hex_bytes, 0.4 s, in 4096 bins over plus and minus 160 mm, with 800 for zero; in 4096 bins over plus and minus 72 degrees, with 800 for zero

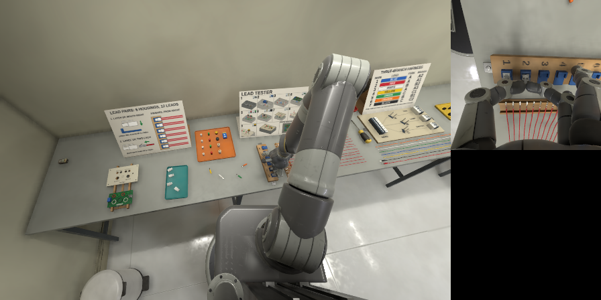R 280 948 466, -1 100 6, -19 -7 98, 0, tips 0 -13 158, 30 96 176, 0 10 160, -30 95 176. Base. Camera 988, 0 85 53, 100 0 0

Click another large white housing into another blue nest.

8027F2870800800800FFF800800800800800800800800800800800800800800800
